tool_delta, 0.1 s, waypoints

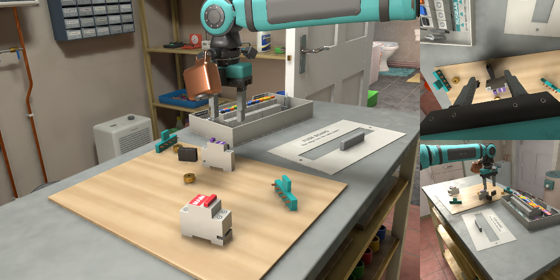R 27 260 855, 0 100 1, 83 1 -56, 61. Base. Camera 377, -2 35 94, 100 6 0

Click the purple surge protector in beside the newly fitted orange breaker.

R429511509499500495500
